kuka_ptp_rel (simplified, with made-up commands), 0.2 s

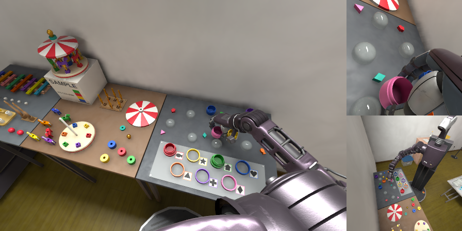R joints -17 47 5 111 49 -54 -5, 385 -322 76, 0 0 -100, 96 26 0, 40, tips 13 10 105, 20 62 105, 5 63 106, -8 34 49, -18 34 44. Torso joints 718. Base. Head -20 54. Camera 118 -28 679, 55 -20 -81, -34 -94 0

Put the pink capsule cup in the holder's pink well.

PTP_REL {A1 -10.88, A2 -1.49, A3 5.54, A4 7.17, A5 -2.01, A6 1.80, A7 1.26}
GRIP(25.9)
SET_torso({t1 -0.9})
